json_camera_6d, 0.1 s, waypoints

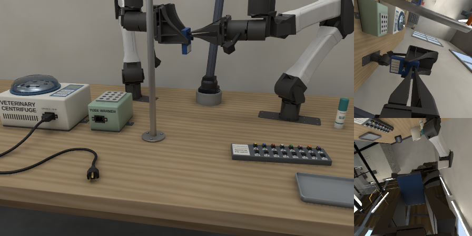R 30 -231 870, 93 15 -33, 36 -43 83, 44. L 51 -242 848, -94 -9 33, -7 -89 -45, 7. Camera 382, 0 -93 -38
{"right": {"position": [0.030, -0.231, 0.870], "rotation": [0.017, 0.889, 0.458, 0.361, -0.433, 0.826], "gripper": 0.044}, "left": {"position": [0.051, -0.242, 0.848], "rotation": [-0.330, 0.450, -0.830, -0.074, -0.889, -0.453], "gripper": 0.007}}

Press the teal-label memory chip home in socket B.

{"right": {"position": [0.030, -0.231, 0.870], "rotation": [0.017, 0.889, 0.457, 0.361, -0.431, 0.827], "gripper": 0.035}, "left": {"position": [0.051, -0.241, 0.849], "rotation": [-0.335, 0.442, -0.832, -0.072, -0.892, -0.445], "gripper": 0.000}}
